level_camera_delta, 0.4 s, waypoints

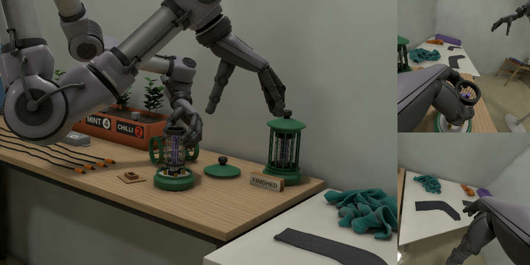R 88 222 1034, 0 100 0, 99 0 12, 96, tips 15 -12 123, 26 105 124, 5 106 125, -16 106 122, -40 102 103. L -48 424 1555, -41 61 -67, -85 1 53, 47, tips 15 -16 124, 23 -77 125, 5 -79 126, -13 -76 122, -33 -73 110. Base. Camera 1362, 1 25 97, 100 -4 0

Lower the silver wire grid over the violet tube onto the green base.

R500500500 L500505500500500500485t502472493i499516497m500511498r500504499l500499500 B500500500
